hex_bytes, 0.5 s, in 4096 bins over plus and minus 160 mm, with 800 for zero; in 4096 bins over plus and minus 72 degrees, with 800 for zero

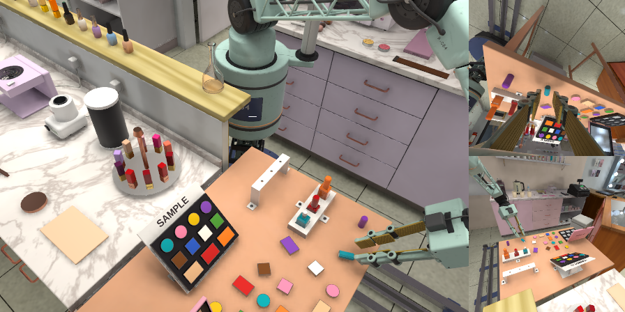R 341 799 439, -68 71 18, -26 0 -97, 34. Base. Camera 854, 1 72 69, 100 -1 0

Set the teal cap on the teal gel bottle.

80680998B800800800CEF800800800
